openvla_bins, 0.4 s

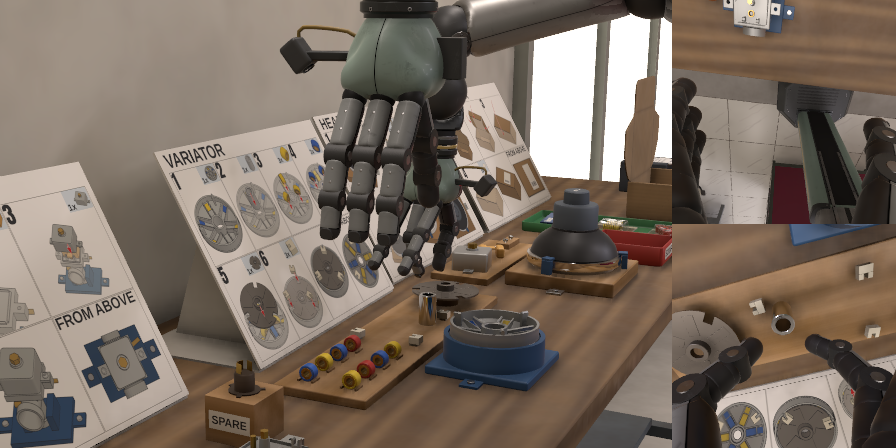R 128 52 1446, -4 98 17, -59 12 -80, 33, tips 0 -26 145, 23 101 130, 0 25 147, -23 101 130. L 48 -16 836, 0 98 21, 42 -19 89, 126, tips 0 76 145, 23 -74 147, 0 -74 147, -23 -74 147. Base. Camera 1309, 0 -98 -21

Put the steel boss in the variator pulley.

128 139 130 128 128 128 68 128 128 128 128 128 128 128 128 128 128 128 128 128 128 128 128 128 128 255 128 128 128 128 128 128 128 128 128 128 128 128 128 128 128
